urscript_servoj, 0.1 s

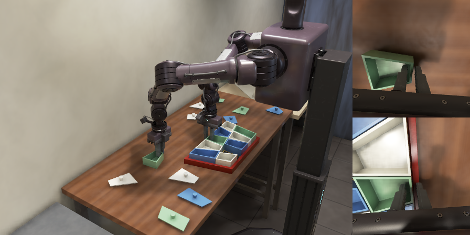R joints 79 10 -115 93 -64 -12 -97, 374 1 894, 0 0 -100, 100 0 0, 20. L joints 85 33 -124 81 -53 1 -46, 504 221 883, 0 0 -100, -9 -100 0, 14. Torso joints 869. Base. Camera -284 1243 1739, 50 -73 -46, -83 -56 -1
servoj([1.3816, 0.1699, -2.0035, 1.6295, -1.1126, -0.2143, -1.6934]) # right
rq_move(209) # right
servoj([1.4920, 0.5808, -2.1612, 1.4099, -0.9331, 0.0244, -0.8032]) # left
rq_move(222) # left
set_torso([0.869])
set_base([0.000, 0.000, 0.0000])

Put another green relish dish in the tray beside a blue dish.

servoj([1.4922, 0.5840, -2.1611, 1.4114, -0.9305, 0.0246, -0.8053]) # left
rq_move(255) # left
set_base([0.000, 0.000, 0.0001])
